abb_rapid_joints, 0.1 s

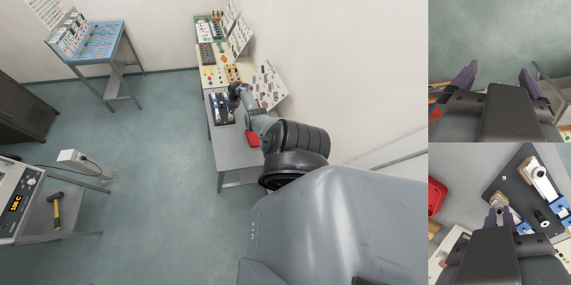R joints 7 43 67 37 -41 -76 -109, 209 -806 948, -1 0 -100, 97 -25 -1, 18. L joints 29 -2 14 76 -32 -106 20, 579 275 1051, 0 0 -100, 0 -100 0, 94. Torso joints 638. Base. Head -77 60. Camera 175 -65 1755, 11 -49 -87, -98 -22 0
T_ROB_R: MoveAbsJ [6.8,43.1,66.7,36.7,-40.5,-76.3,-108.8], vmax, fine, tool0;
T_ROB_R: g_MoveTo 17.9;
T_ROB_L: MoveAbsJ [29.4,-2.2,13.9,75.7,-32.2,-106.3,20.1], vmax, fine, tool0;
T_ROB_L: g_MoveTo 94.0;
Set_torso [638.2];
Set_base [0.0,0.0,0.0];
Set_head [-77.4,60.2];

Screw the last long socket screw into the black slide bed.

T_ROB_R: MoveAbsJ [6.8,43.1,66.7,36.8,-40.6,-76.3,-108.8], vmax, fine, tool0;
T_ROB_R: g_MoveTo 2.4;
Set_base [0.0,0.1,0.0];
Set_head [-77.3,60.2];
